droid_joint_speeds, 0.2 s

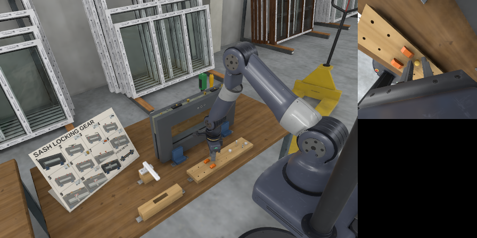R joints -6 66 90 1 24 -55, 486 46 778, 0 0 -100, 87 -50 -1, 24. Torso joints 588. Base. Camera -145 659 1629, 68 -46 -57, -59 -81 -6

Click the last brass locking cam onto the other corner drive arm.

[0.00, 0.01, -0.01, -0.01, 0.00, 0.01, 1.00, 0.000, 0.000, 0.000, 0.00]
